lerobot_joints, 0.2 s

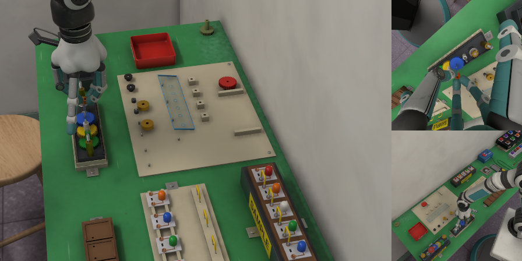R joints -7 10 136 0 34 27, 416 46 104, 0 0 -100, 94 -33 0, 8, tips 0 -12 146, 106 -35 135, 8 11 147, -7 9 147, -109 -35 133. Torso joints 668. Base. Camera 64 -922 904, 41 63 -66, 85 -53 1
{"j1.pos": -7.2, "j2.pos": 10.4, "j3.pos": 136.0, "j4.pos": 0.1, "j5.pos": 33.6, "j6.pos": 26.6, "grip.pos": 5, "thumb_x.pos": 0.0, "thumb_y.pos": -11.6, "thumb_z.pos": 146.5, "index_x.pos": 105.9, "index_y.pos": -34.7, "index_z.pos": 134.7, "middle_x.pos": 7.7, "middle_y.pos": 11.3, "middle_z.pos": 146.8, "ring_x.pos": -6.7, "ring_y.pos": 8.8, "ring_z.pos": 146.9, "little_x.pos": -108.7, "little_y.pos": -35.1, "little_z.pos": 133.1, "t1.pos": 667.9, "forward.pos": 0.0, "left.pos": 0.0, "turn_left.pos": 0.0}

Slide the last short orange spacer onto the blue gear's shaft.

{"j1.pos": -7.7, "j2.pos": 11.8, "j3.pos": 136.9, "j4.pos": 0.1, "j5.pos": 31.3, "j6.pos": 27.1, "grip.pos": 0, "thumb_x.pos": 0.0, "thumb_y.pos": -9.7, "thumb_z.pos": 146.1, "index_x.pos": 105.8, "index_y.pos": -34.7, "index_z.pos": 134.8, "middle_x.pos": 6.0, "middle_y.pos": 10.0, "middle_z.pos": 145.8, "ring_x.pos": -4.3, "ring_y.pos": 6.7, "ring_z.pos": 145.4, "little_x.pos": -109.0, "little_y.pos": -35.1, "little_z.pos": 133.0, "t1.pos": 667.9, "forward.pos": 0.0, "left.pos": 0.0, "turn_left.pos": 0.0}
